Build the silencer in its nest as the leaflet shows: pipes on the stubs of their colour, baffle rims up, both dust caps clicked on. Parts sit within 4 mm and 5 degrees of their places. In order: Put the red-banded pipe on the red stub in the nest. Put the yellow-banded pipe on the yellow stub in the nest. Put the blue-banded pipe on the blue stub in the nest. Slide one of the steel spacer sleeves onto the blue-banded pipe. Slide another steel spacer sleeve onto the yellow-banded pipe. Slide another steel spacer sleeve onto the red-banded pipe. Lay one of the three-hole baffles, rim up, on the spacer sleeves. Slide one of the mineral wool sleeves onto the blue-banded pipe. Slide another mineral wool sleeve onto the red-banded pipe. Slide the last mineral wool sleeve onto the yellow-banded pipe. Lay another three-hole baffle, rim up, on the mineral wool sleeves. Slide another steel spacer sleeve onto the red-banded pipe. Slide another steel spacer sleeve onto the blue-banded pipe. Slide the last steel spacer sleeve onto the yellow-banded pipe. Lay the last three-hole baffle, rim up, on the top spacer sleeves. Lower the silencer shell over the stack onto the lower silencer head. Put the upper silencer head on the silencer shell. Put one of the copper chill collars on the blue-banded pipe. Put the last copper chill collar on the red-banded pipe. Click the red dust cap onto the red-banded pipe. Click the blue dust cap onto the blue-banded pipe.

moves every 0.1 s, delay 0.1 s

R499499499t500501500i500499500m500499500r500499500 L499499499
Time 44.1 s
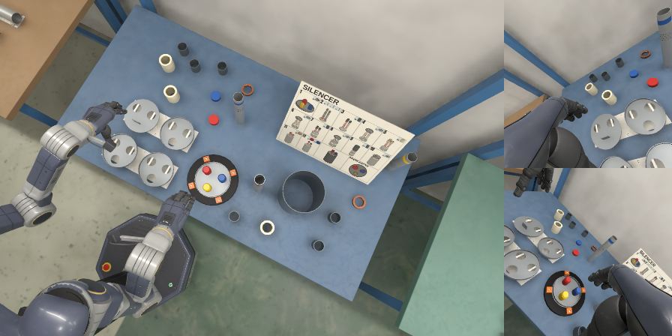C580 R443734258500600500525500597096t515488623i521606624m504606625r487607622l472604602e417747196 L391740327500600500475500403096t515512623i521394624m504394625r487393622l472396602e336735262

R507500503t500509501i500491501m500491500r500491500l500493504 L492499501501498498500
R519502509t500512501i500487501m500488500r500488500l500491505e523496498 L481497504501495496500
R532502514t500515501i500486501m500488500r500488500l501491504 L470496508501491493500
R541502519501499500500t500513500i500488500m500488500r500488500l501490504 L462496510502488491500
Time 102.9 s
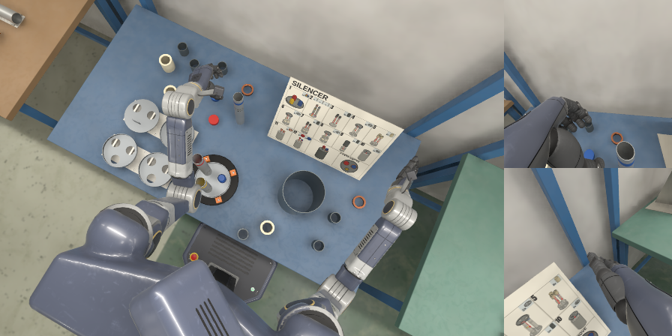C580 R611747298473568568596522515029t556604574i526642599m504654602r483645597l460623585e560740198 L475734360538592510506508401056t514489624i521417625m504417625r487417621l472415609e447741271

R485464475496501486500t501499500 L512503499500513510500
R488471480497500489500 L512503499500513510500
R492480486498500493500t499500500 L513503499500513510500
R496490492499500497500 L513504499500514510500
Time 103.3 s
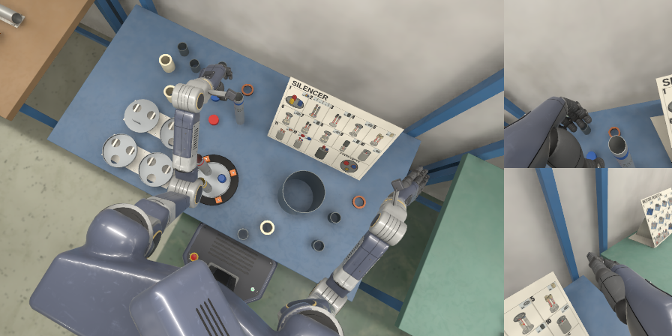C580 R606732287490575565599503512029t556603574i526642599m504654602r483645597l460623585e555742196 L480736360524597503484507402056t514489624i521417625m504417625r487417621l472415609e449739276

L514504498500514510500
L513504498500512509500
L511503498500511508500
L508502499500509507500
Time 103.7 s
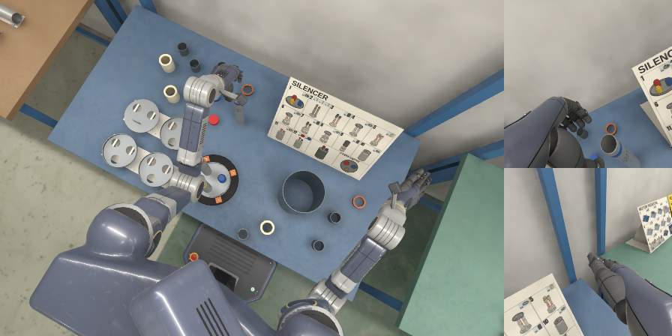C580 R606730285492576564599500512029t555604574i526642599m504654602r483645597l460623585e555742195 L486738359509600500464503407056t514489624i521417625m504417625r487417621l472415609e450737279

L505501499500506505500
hold
hold
hold
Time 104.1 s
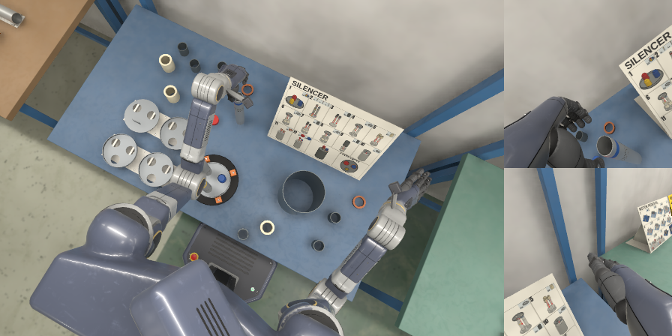C580 R606730285492576564599500512029t555604574i526642599m504654602r483645597l460623585e555742195 L488739359501600499455500411056t514489624i521417625m504417625r487417621l472415609e451735281

L499512499
L499524498
L499529497
L500527498
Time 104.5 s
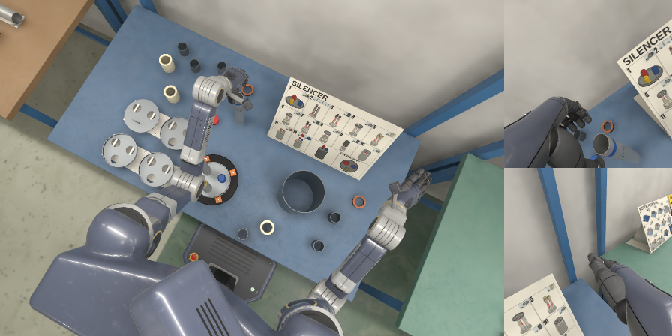C580 R606730285492576564599500512029t555604574i526642599m504654602r483645597l460623585e555742195 L488744359501600499455500411056t514489624i521417625m504417625r487417621l472415609e450737279

L500523499
L499516499
Ri500501498 L499508499
hold
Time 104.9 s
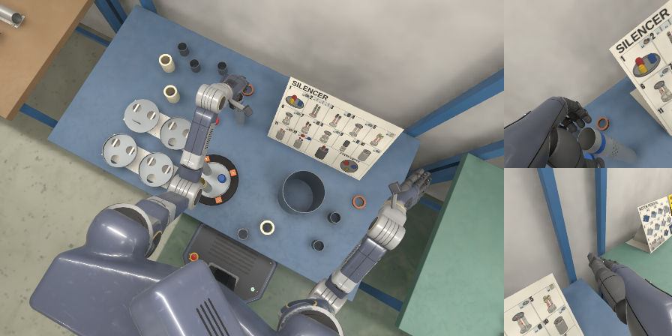C580 R606730285492576564599500512029t555604574i526642599m504654602r483645597l460623585e555742195 L488755358501600499455500411056t514489624i521417625m504417625r487417621l472415609e448740274

Ri500502497
hold
Ri501503497 Lt501495500i500504500m500504500r500504500l500505500
Lt501487500i500512500m500512500r500512500l500512500
Ri501503497 Li500512500m500512500r500512500l500512500
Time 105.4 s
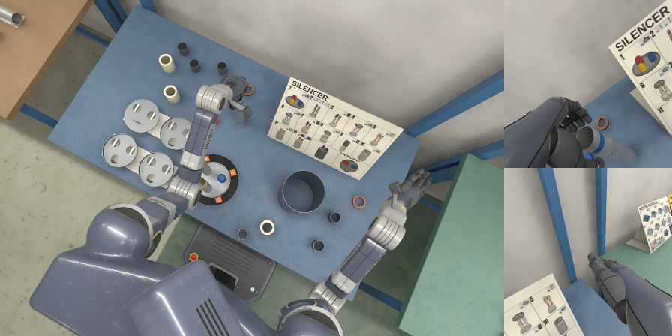C580 R606730285492576564599500512029t555604574i526642599m504654602r483645597l460623585e555742195 L488755359502600499455500411055t515488624i521418625m504418625r487418621l472416609e448740274

Ri500502497 Lt500489500i500512500m500512500r500512500l500511500
Lt500499500i500501500m500500499r500505500l500504500
Lt500490498i500505499m500501499r500503500l500503500
Ri500501498 Lt502479494i499510497m500503498
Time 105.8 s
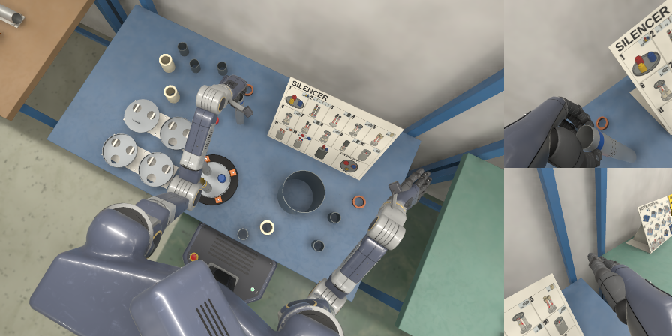C580 R606730285492576564599500512030t555604574i527643598m504654602r483645597l460623585e555742195 L488755358502600499455500411032t515477625i521430626m504431625r487432621l472430609e448740274

Ri500501498 Lt502474491i499514496m500507498
Ri500502497 Lt502477492i499515496
Ri500502497 Lt502476492i499518495m500509498r500503500l501503500
L499499499500501500500
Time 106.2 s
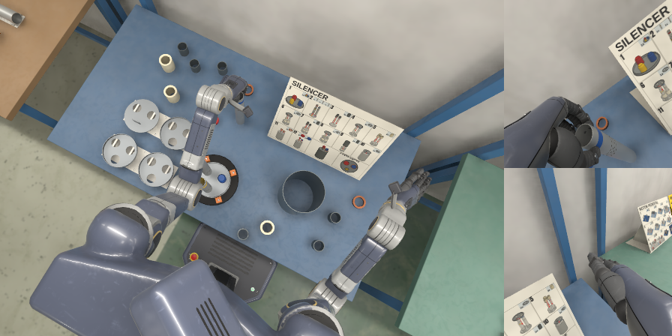C580 R606730286492576564599500512029t555604574i526641600m504654602r483645597l460623585e555742195 L488755359502600499455500411028t515473623i521429625m504430625r487433621l472431609e448740274

hold
Lt503476492
L499498499
L499489499
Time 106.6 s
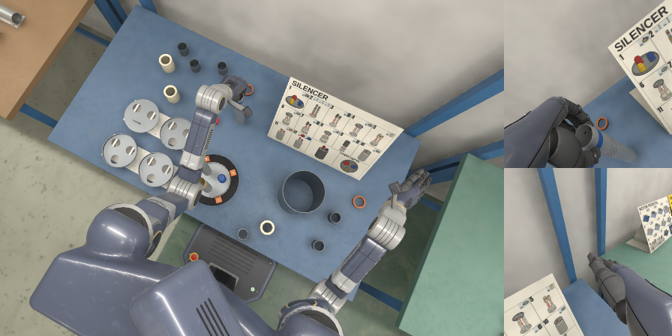C580 R606730285492576564599500512029t555604574i526641600m504654602r483645597l460623585e555742195 L488755359501600499454500411028t515473624i521430625m504431625r487436621l473434609e448740274

L498479497
L491474487
L482475477
L478480472
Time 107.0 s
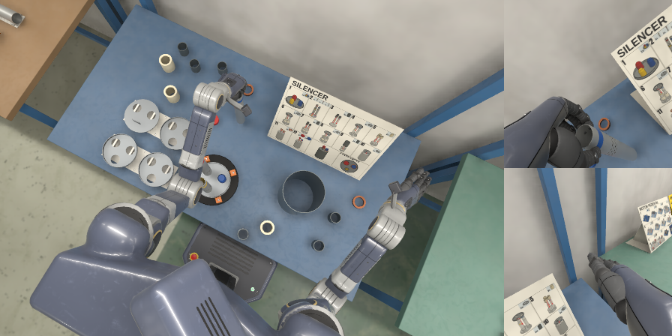C580 R606730286492576564599500512029t555604574i526641600m504654602r483645597l460623585e555742195 L487748356502600499454500411028t516473624i521430625m504431625r487436621l473434609e448740275

L479485472
L483490477
L488493485
L494496492
